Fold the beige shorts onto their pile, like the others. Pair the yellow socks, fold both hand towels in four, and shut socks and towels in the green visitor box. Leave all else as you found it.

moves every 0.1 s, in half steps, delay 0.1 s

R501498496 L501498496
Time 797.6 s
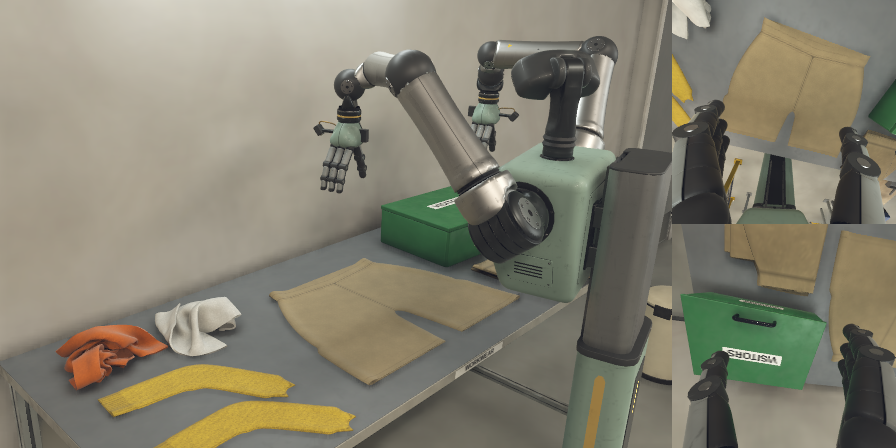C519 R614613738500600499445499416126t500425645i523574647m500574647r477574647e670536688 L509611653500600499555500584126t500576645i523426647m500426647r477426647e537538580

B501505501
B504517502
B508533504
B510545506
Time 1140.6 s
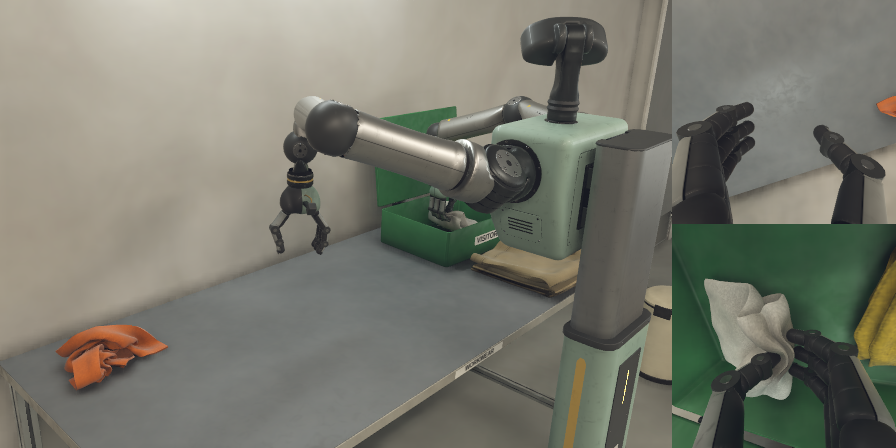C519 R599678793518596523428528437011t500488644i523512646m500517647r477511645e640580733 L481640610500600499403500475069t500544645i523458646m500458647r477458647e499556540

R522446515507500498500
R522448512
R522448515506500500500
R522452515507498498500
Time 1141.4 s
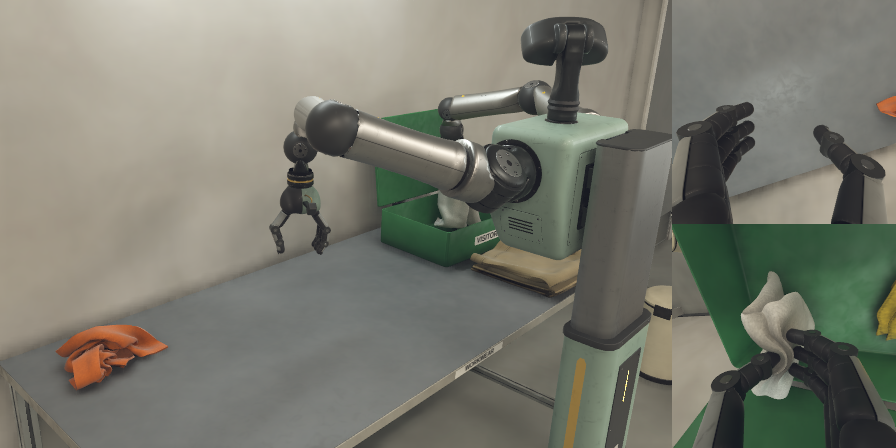C519 R608658800519593530428534439011t500488644i523512645m500517647r477511645e649569734 L481640610500600499403500475069t500544645i523458646m500458647r477458647e499556541

R525456518507500496500
R526456519506500497500
R526458522504500496500
R526464522504500496500
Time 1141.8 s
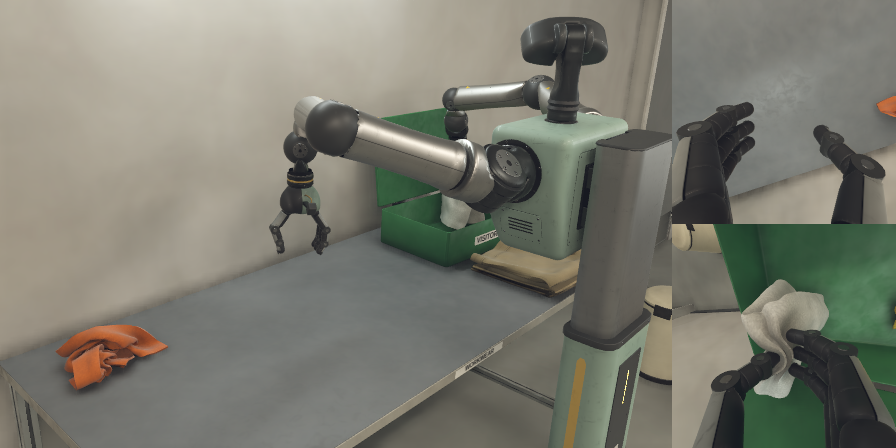C519 R613649805521592534429538440011t500488644i523512645m500517647r477511645e651566733 L481640610500600499403500475069t500544645i523458646m500458647r477458647e499556541

R526470519506500497500e497484497
R526476519506500497500
R525484520506500497500
R525492520
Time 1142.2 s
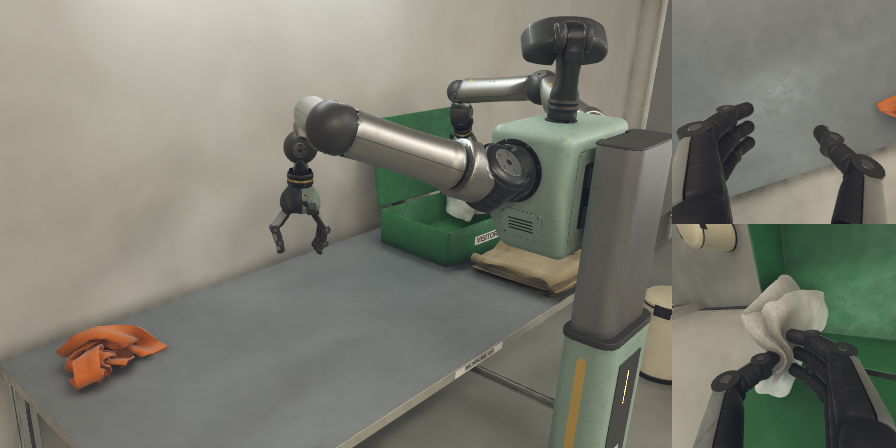C519 R618643810523590537430542442011t500488644i523511645m500517647r477511645e653563733 L481640610500600499403499475069t500544645i523458646m500458647r477458647e499556541

R525498520503500497500
R528502520503500497500
R529504522503500497500
R529504522
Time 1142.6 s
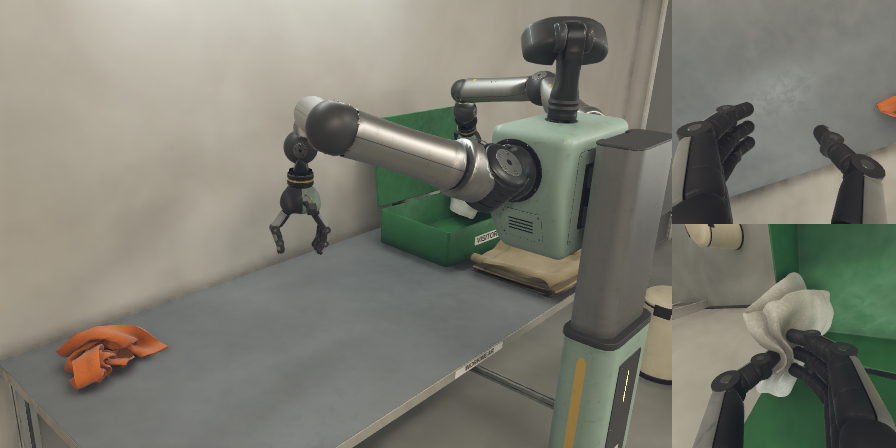C519 R623643815525589539431544443011t500488644i523511645m500517646r477511645e653565733 L481640610500600499403500475069t500544645i523458646m500458647r477458647e499556541

R525504520
R523504519503500500500
R519504515504500498500
R516502509
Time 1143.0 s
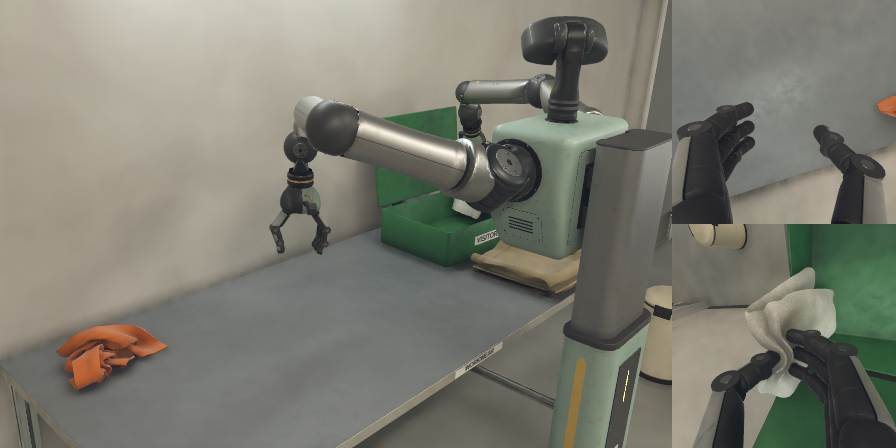C519 R628645820525588539431545443011t500488644i523511645m500517646r477511645e653567733 L481640610500600499403499475069t500544645i523458646m500458647r477458647e499556541

R511500505501500499500
hold
hold
hold
